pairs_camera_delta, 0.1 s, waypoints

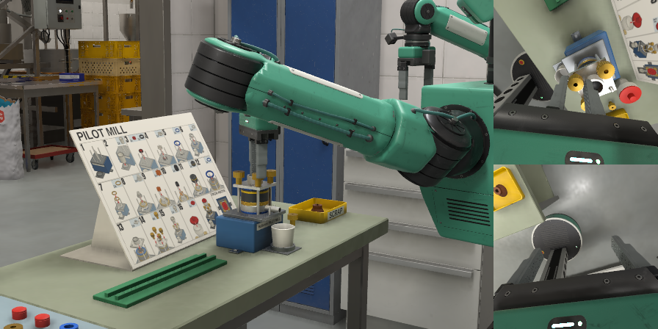R 440 -184 1856, 1 99 17, 69 -13 71, 110. L 24 14 1499, 1 99 17, -34 -16 93, 26. Camera 440, 0 -99 -17

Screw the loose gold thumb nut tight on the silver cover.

R: position x=+0 y=+0 z=+0 rotation rx=+0.0 ry=-0.1 rz=+0.5 | L: position x=+0 y=+1 z=+0 rotation rx=+0.5 ry=+26.3 rz=+4.5 grip=-26
